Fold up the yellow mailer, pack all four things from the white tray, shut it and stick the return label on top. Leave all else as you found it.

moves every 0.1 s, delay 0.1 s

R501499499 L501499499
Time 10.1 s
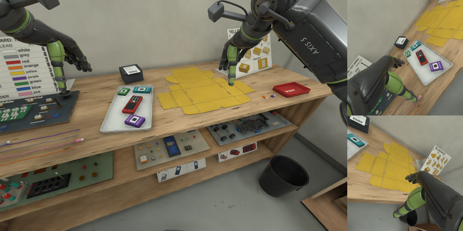C540 R543548358500600500504500600096t515488623i521606624m504606625r487607622l472604602e596540298 L430541339501600500497500400096t515512623i521394624m504394625r487393622l472396602e387550289 E503541

B501498501
B504491504
B507483509
B511474514
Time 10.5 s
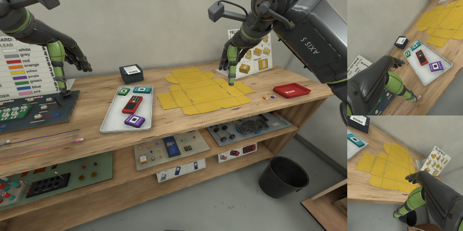C540 R543548358500600500504500600096t515488623i521606624m504606625r487607622l472604602e597540298 L431542339501600500497500400096t515512623i521394624m504394625r487393622l472396602e388550290 E503541

B515466517
B518460520
B520454524
B522448527
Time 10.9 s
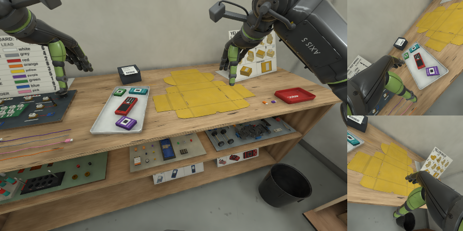C540 R543548358500600500504500600096t515488623i521606624m504606625r487607622l472604602e595540296 L431541339501600500496500400096t515512623i521394624m504394625r487393622l472396602e385549290 E503541

B525444529
B527441531
B528439532
B528438532
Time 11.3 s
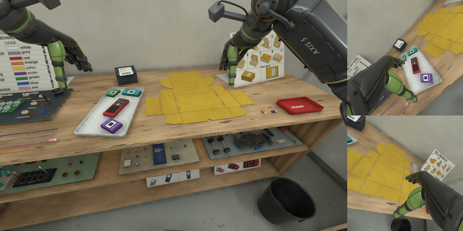C540 R543548358500600500504500600096t515488623i521606624m504606625r487607622l472604602e594540295 L430541339501600500497500400096t515512623i521394624m504394625r487393622l472396602e384550290 E503541

B527438532
B527439531
B526442530
B524446528
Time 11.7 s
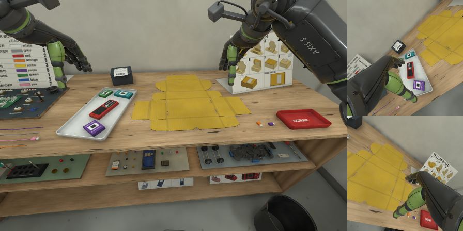C540 R543548358500600500504500600096t515488623i521606624m504606625r487607622l472604602e593540296 L430541339501600500497500400096t515512623i521394624m504394625r487393622l472396602e384550289 E503541

B522451526
B519457523
B516463519
B513470515
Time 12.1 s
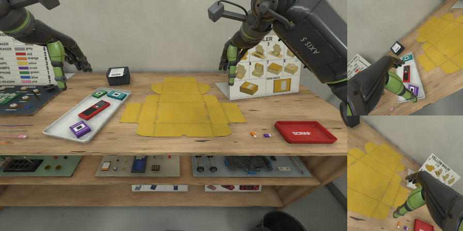C540 R543548358500600500504500600096t515488623i521606624m504606625r487607622l472604602e594540296 L430541339500600500497500400096t515512623i521394624m504394625r487393622l472396602e384550289 E503541

B509478511
B506486507
R497498498 L497499498
hold
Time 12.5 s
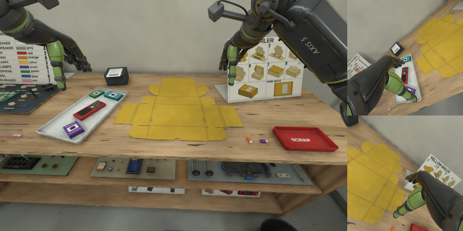C540 R543548358500600500504500600096t515488623i521606624m504606625r487607622l472604602e595540297 L430541339500600500497500400096t515512623i521394624m504394625r487393622l472396602e385550289 E503541

hold
hold
hold
hold
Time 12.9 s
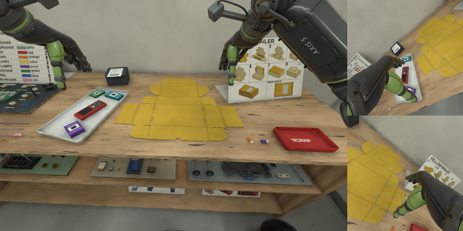C540 R543548358500600500504500600096t515488623i521606624m504606625r487607622l472604602e596540298 L430541339501600500497500400096t515512623i521394624m504394625r487393622l472396602e387550289 E503541

hold
hold
hold
R501494499e500495500 L501494499e500495500
R501486499e500487500 L501486499e500487500
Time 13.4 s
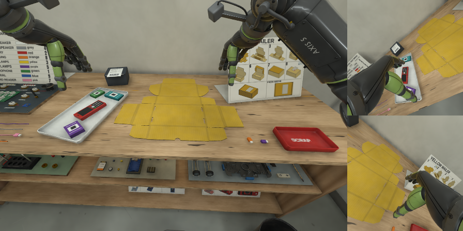C540 R543548358500600500504500600096t515488623i521606624m504606625r487607622l472604602e596540298 L430541339501600500497500400096t515512623i521394624m504394625r487393622l472396602e387549289 E503541

R501479499e499480500 L501478499e501481501
R500475499e498478501 L500474499e502478502
R500475499e498478501 L500475499e502478502
R501477499e500479500 L501477499e500479500
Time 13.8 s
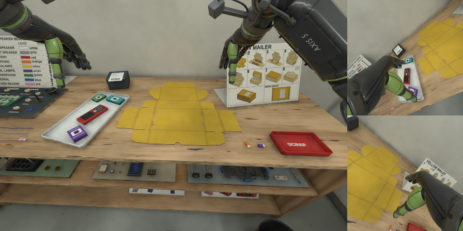C540 R543546358500600500504500600096t515488623i521606624m504606625r487607622l472604602e595540298 L430540339501600500497500400096t515512623i521394624m504394625r487393622l472396602e387550289 E503541

R501479499e500480500 L501480498e500480500
R501482498e501482500 L500482498e499482499
R500488498e502487500 L500488499e497487498
hold
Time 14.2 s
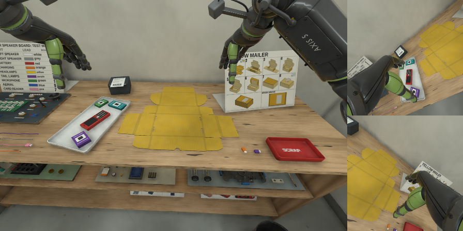C540 R543547358500600500504500600096t515488623i521606624m504606625r487607622l472604602e596540298 L430541339501600500497500400096t515512623i521394624m504394625r487393622l472396602e387550289 E503541

hold
hold
R501498499
hold
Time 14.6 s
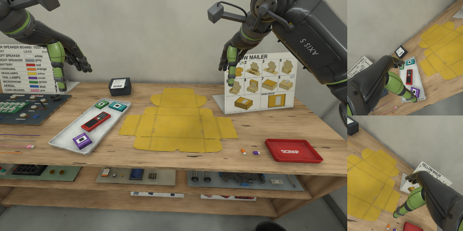C540 R543548358500600500504500600096t515488623i521606624m504606625r487607622l472604602e596541298 L430542339501600500497500400096t515512623i521394624m504394625r487393622l472396602e387550289 E503541

E498498
E492494
E488492
E490493
hold
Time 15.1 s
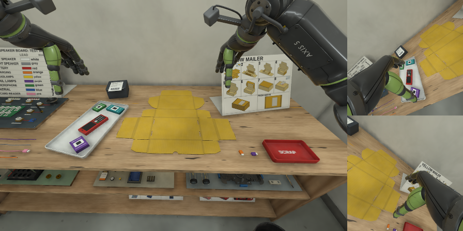C539 R539549359500600500501500600096t515488623i521606624m504606625r487607622l472604602e594541300 L426542336501600500500500400096t515512623i521394624m504394625r487393622l472396602e385550285 E501539

hold
hold
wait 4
R499499499500500501500
R496501499500499502500
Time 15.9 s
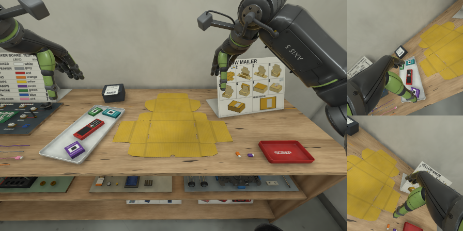C538 R537549359500600500499500600096t515488623i521606624m504606625r487607622l472604602e593541302 L425542335501600500501500400096t515512623i521394624m504394625r487393622l472396602e384551283 E500539

R492504499499498504500
R488506499498498507500e502503499
R484508499498497510500e501503500
R480510498497497512500e502507500
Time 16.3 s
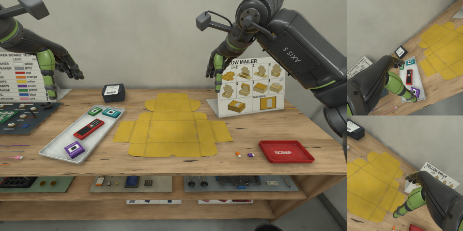C538 R532551359492600498497502600096t515488623i521606624m504606625r487607622l472604602e593542302 L425542335501600500501500400096t515512623i521394624m504394625r487393622l472396602e384550283 E500539

R475511496496496514500e501509501
R471511495495496517500e500511502
R468511493493497520500e500512502
R466510490491497522500e501512501
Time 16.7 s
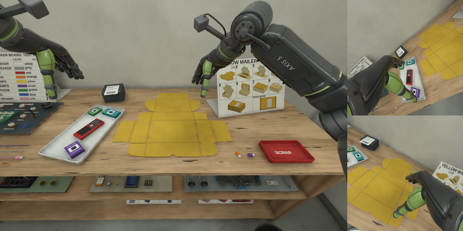C538 R519556358469595490490507599096t515488623i521606624m504606625r487607622l472604602e593546302 L425542335501600500501500400096t515512623i521394624m504394625r487393622l472396602e384550283 E500539

R465508489490498524500e501514501
R464505487487500527500e501516501
R464501486485501530500e502516500
R466496487482502532500e503518500
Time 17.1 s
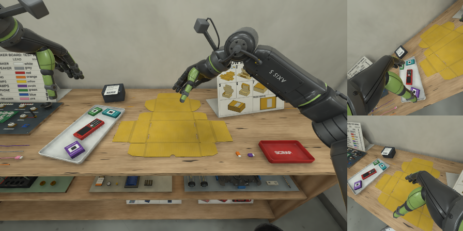C538 R499558351433568471482522596096t515488623i521606624m504606625r487607622l472604602e594553302 L425542335501600500501500400096t515512623i521394624m504394625r487393622l472396602e384550283 E500539

R469492488479503533500e502519499
R473488491476505534500e503517498
R480485496473507534500e503520497
R486483503469509535500e502522497
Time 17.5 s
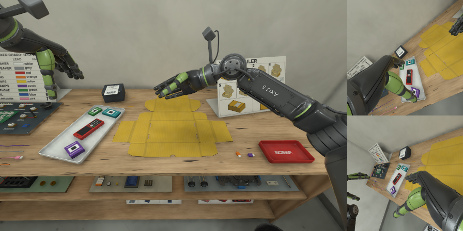C538 R487553347410523462473541587096t515488623i521606624m504606625r487607622l472604602e595559302 L425542335501600500501500400096t515512623i521394624m504394625r487393622l472396602e384550283 E500539

R493482509466511536500e501521497
R500483515464512536500e503521495
R507481519460512537500e502516496
R512480521456511538500
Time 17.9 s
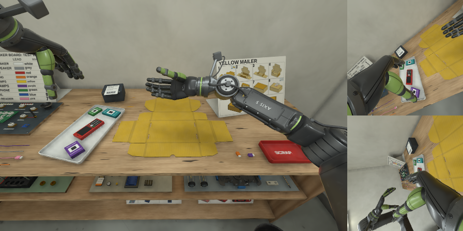C538 R484543353412456484456563564096t515488623i521606624m504606625r487607622l472604602e596568301 L425542335501600500501500400096t515512623i521394624m504394625r487393622l472396602e384550283 E500539

R515479521454509539500
R516480518453507540500
R516485515453504540500
R516492512453501540500e497504501
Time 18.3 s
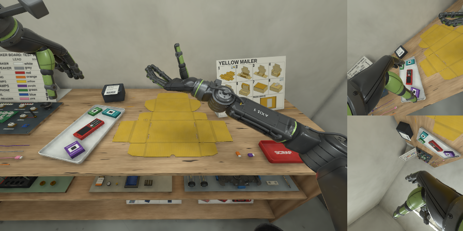C538 R492533365452422541423559524096t515488623i521606624m504606625r487607622l472604602e596572300 L425542335501600500501500400096t515512623i521394624m504394625r487393622l472396602e384550283 E500539

R516501509454501540500e497503501
R515509506455501539500e497503501
R513518503456501538500e497503501
R511525499457502537500e497503501
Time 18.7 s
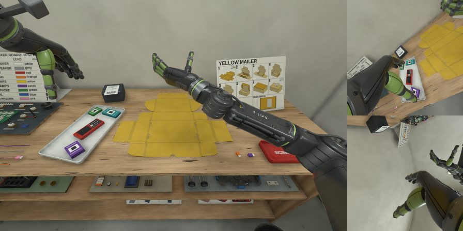C538 R500536371493454588401511498096t515488623i521606624m504606625r487607622l472604602e594574300 L425542336501600500501500400096t515512623i521394624m504394625r487393622l472396602e384550284 E500539

R509529495459503536500e497503501
R507532490460504533500e497503501
R506533485462506531500e497502501
R505534481464508529500e497501501
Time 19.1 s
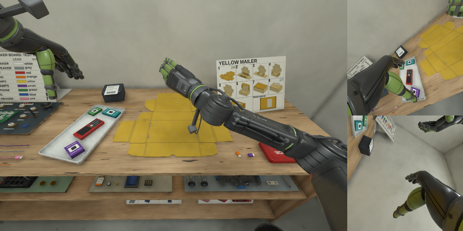C538 R504553369507516598408462513096t515488623i521606624m504606625r487607622l472604602e593575300 L425542336501600500501500400096t515512623i521394624m504394625r487393622l472396602e384550284 E500539

R505534478466510526500e498502501
R505532476468511523500e498503501
R505530474470512521500e496501502
R505527473473512518500e499501501
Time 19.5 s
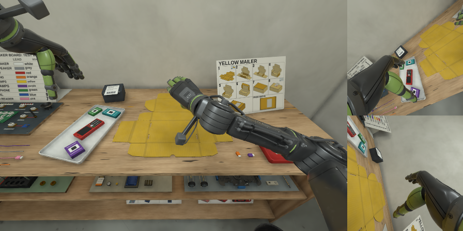C538 R506570358504565576432446550096t515488623i521606624m504606625r487607622l472604602e592576301 L425542336501600500501500400096t515512623i521394624m504394625r487393622l472396602e384550283 E500539

R506524473476512515500e498500501
R507521473478513513500e498500501
R507519474480513511500e498501501
R507515477483512508500e497499502
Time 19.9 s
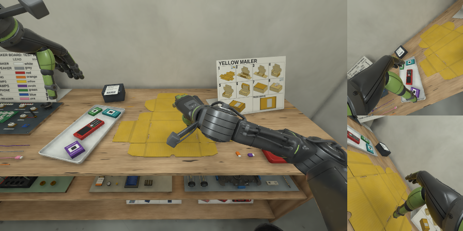C538 R508582345499588548456456579096t515488623i521606624m504606625r487607622l472604602e592577301 L425542336501600500501500400096t515512623i521394624m504394625r487393622l472396602e384550284 E500539

R508513479486511506500e498500501
R508511481488510505500e498502500
R507509483490509504500e498501501
R506507485492507502500e498500501
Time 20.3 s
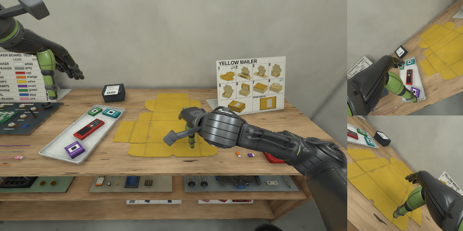C538 R511589336496596529474471592096t515488623i521606624m504606625r487607622l472604602e591577301 L425542336501600500501500400096t515512623i521394624m504394625r487393622l472396602e384550284 E500539

R505505488494505501500e498499501
R504503492496504501500e499498501
R503502495497503501500
hold
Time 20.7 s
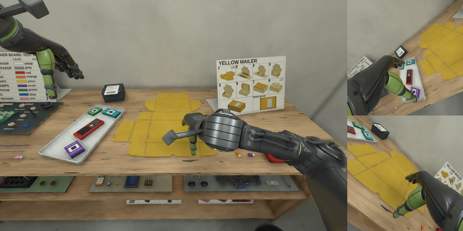C538 R513591331496598521482478596096t515488623i521606624m504606625r487607622l472604602e591577301 L425542336501600500501500400096t515512623i521394624m504394625r487393622l472396602e384550284 E500539

hold
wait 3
R501498498
hold
hold
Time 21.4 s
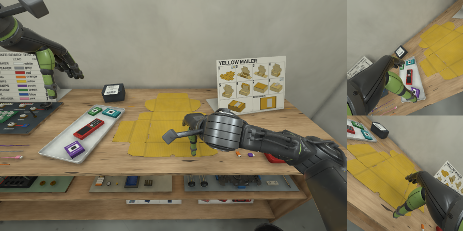C538 R513591331496598521482479596096t515488623i521606624m504606625r487607622l472604602e591577301 L425542336501600500501500400096t515512623i521394624m504394625r487393622l472396602e384550284 E500539

L515511508500506500500e498500498
L528524518500512500500e498500498
L533529522500515500500e503505504
L533529521500515500500
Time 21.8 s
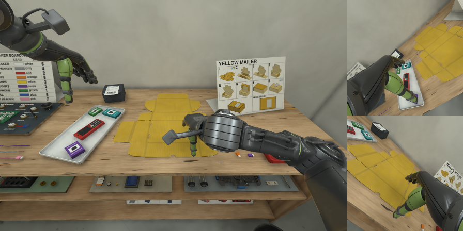C538 R513591331496598521482479596096t515488623i521606624m504606625r487607622l472604602e591577301 L433549341500600499489499401096t515512623i521394624m504394625r487393622l472396602e384551284 E500539

L533529522501515500500
L532527522501515500500
R501499499 L532528521501514500500
L532529521501514500500
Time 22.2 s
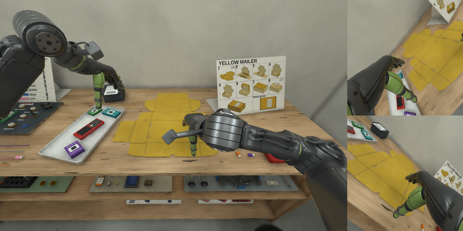C538 R513591331496598521482479596096t515488623i521606624m504606625r487607622l472604602e591577301 L446562351500600499467499406096t515512623i521394624m504394625r487393622l472396602e389556289 E500539

L532528520500515499500
L532528521500515499500
L532529522501514500500
L532528522501514500500
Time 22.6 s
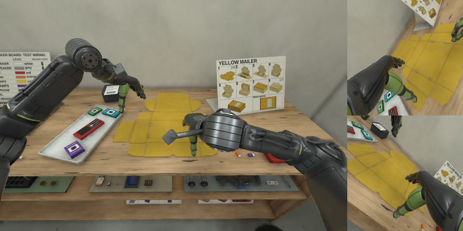C538 R513591331496598521482479596096t515488623i521606624m504606625r487607622l472604602e591577301 L462577363500600499444499417096t515512623i521394624m504394625r487393622l472396602e400564298 E500539

L532527521501514500500
L529525519501513500500
L518515511501508500500
L506504502
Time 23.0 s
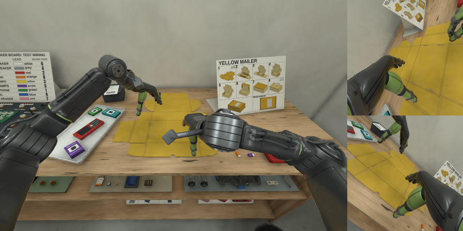C539 R513591331496598521482479596096t515488623i521606624m504606625r487607622l472604602e591577301 L473587371500600499431499428096t515512623i521394624m504394625r487393622l472396602e409568303 E500539

hold
hold
hold
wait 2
L500498499
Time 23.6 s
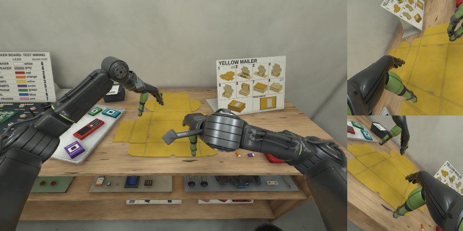C538 R513591331496598521482479596096t515488623i521606624m504606625r487607622l472604602e591577301 L474587371500600500430500428096t515512623i521394624m504394625r487393622l472396602e410568303 E500539

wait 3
Rm500499500
Ri498500500m500485500r500492501l500499501
Ri496500500m500453485r500462496l502480507
Ri495500500m501445465r502437471l505448499
Rm502458453r502446450l507437471
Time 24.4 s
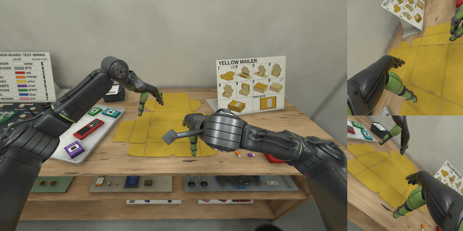C538 R513591331496598521482479596093t515488623i519606624m504586624r487594623l472600605e591577301 L474587371500600500430500428096t515512623i521394624m504394625r487393622l472396602e410568303 E500539

Ri498500500m502482464r502473451l505458452
Rr501495472
Rl500500484
Rl501500498
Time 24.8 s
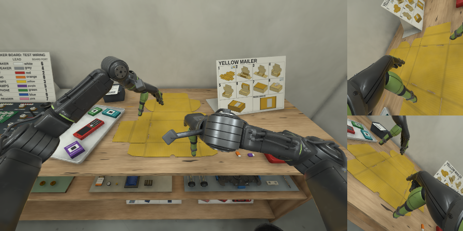C538 R513591331496598521482479596072t515488623i516605624m506544575r490540568l478539563e591577301 L474587371500600500430500428096t515512623i521394624m504394625r487393622l472396602e410568303 E500539

R497508501t500511501i500489501m500500499r500500499l501500497 L503506501500505500500t500489501i500511501m500512500r500512500l500509504
R493525503499499499500 L507518504499513501500
R491537505498499499500t500513501i500487500 L511527507499517501500t500487501i500513500m500512500r500511500
R491540506t500510496i499487489 L513530509499519501500t500488500i500511500m500512500r500512500l501507503
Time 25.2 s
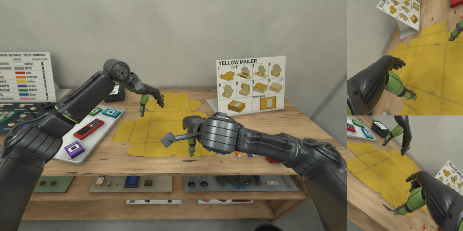C538 R512596332496598520482480596059t515496624i516596625m506544574r490540567l479539560e590580301 L475591372499600499424499435085t515504624i521404626m504403625r488403622l472403606e412570304 E500539

R492538506499500500500t500512490i500486484 L512531508499518501500t500488500i500512500m500512500r500512500l501513503
R494533504t501513483i501490484 L509532506500515501500t500489500i500505500m500511500r500511500
R496526502500499500500i501497493 L505531504500510501500t500496500i500505500m500505500r500505500
R498521502t500504492i500499498e503507495 L502530502t500501500i500501500m500501500r500503500
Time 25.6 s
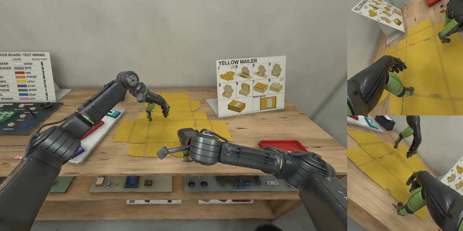C539 R508613334497598518481482597035t516512615i516579610m506544574r490540566l479539560e588589297 L480605376497600498410497457058t515490624i521416625m504417625r488416622l473415609e421574306 E500539

R500515502t499501500i500498500r500500499 L500525500t500494500i500505500m500501500
Rt499504501i500495498m500500498r500501498l500501498 L500519498t500498500i500502500
Rt500501500i500499500m500499500r500501500l500501500 L500510498t500492500i500505500m500503500
Rt500500498i500502500m500500501r500500501l500500501 L499507498t500501500i500499500m500500501
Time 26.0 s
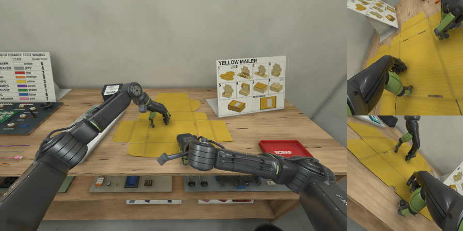C538 R508620335497598518480482596028t516517609i516575607m506544573r490540565l479539559e589591296 L481616377498600498408497461050t515486625i521421625m504420625r488419622l473417609e423579306 E500539

Rm500500501r500500501 Lm500499500
Rt500499499
hold
Li500498501
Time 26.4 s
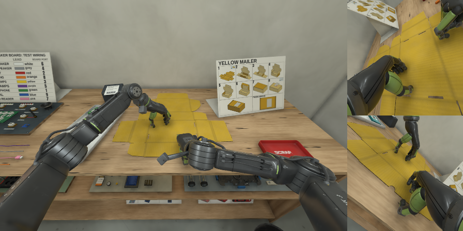C538 R507620336497598518480482596030t516516607i516578608m506544574r490540566l479539560e589591296 L481617377499600499408498460051t515486625i521421625m504420625r488419622l473417609e423579306 E500539

Lm500499501
R499499500 Li501497501
Lm500499501
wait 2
L499508498m500498501
L499509498i500496500
L499511498499500502500
L499512498
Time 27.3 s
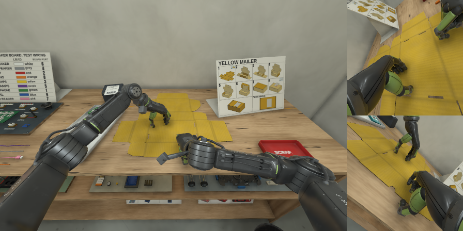C538 R507620336497598518480482596030t516516607i516578608m506544574r490540566l479539560e589591297 L481617377499600499408499460051t515486625i521421625m504420625r488419622l473417609e423580306 E500539

L498512498i500495501
hold
Li500494501
hold
Lt500501500
R501501500 L499513498m499497501
R501502500 L499514498i500493500
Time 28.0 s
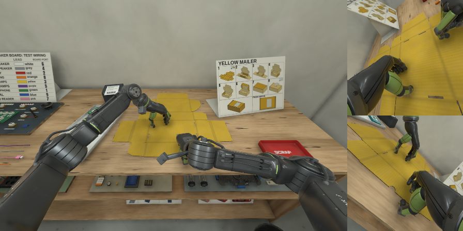C538 R507620336497598518480482596030t516516607i516578608m506544574r490540566l479539560e589591297 L481617378500600499408500461051t515486625i521421625m504420625r488419622l473417609e423580306 E500539

R500503500
R500504501
R500504501 Li501493501
R500503501 Lm500496502
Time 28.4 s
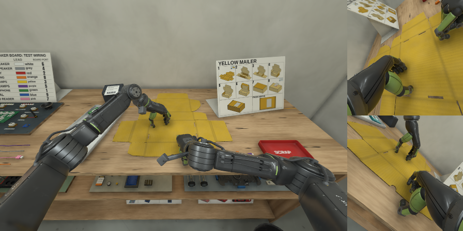C538 R507621336497598518480482596030t516516607i516578608m506544574r490540566l479539560e589592296 L481617378500600500408499461051t515486624i521421625m504420625r488419622l473417609e423580306 E500539

R500500501 Li501492501
hold
hold
Lt500502500
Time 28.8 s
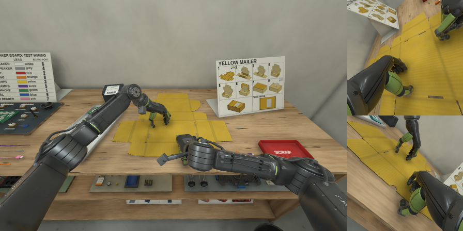C538 R507621336497598518480482596030t516516607i516578608m506544574r490540566l479539560e589592297 L481617378500600500408500461051t515487624i521421625m504420625r488419622l473417609e423580306 E500539

Li501491501
hold
R501500500
Lt500499500i501491500
R501499501 Lm499496501
hold
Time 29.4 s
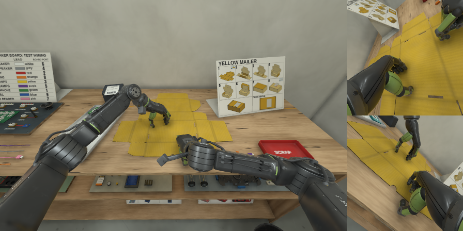C538 R507621336497598518480482596030t516516607i516578608m506544574r490540566l479539560e589592296 L481617378500600500408500461053t515488624i521420626m504420625r488419622l473417609e423580306 E500539

hold
Li501491500
hold
Lt500498500
Li500491500
R501501501
R501501502
hold
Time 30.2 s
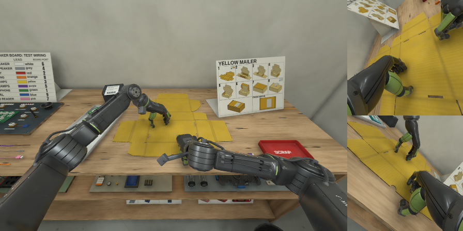C538 R507621336497598518480482596030t516516607i516578608m506544574r490540566l479539560e589592296 L481617378500600500408500461053t515487624i521420625m504419625r488419622l473417609e423580306 E500539

Lt500498500
Lm499497502
Lt500497500i501491501
R500500502
R500500503 Lt501497500
R500500504
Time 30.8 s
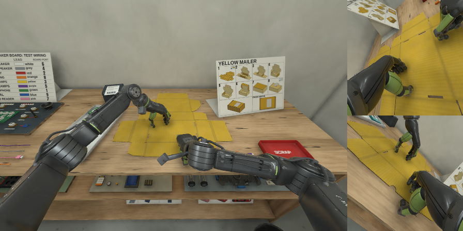C538 R507621337497598518480482596030t516516607i516578608m506544574r490540566l479539560e589592297 L481617378500600500408500461051t515485624i521419626m504420625r488419622l473417609e423580306 E500539

R500500504
R500500504
R500500504 Lt501500500i501492500
R501500504
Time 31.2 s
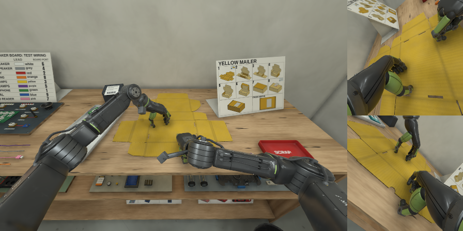C538 R507621338497598518480482596030t516516607i516578608m506544574r490540566l479539560e589591297 L481617378500600500408500461051t515485624i521419626m504420625r488419622l473417609e423580306 E500539

R501500504
R501500505 Lt500501500
R500500500 Lm500497501
hold
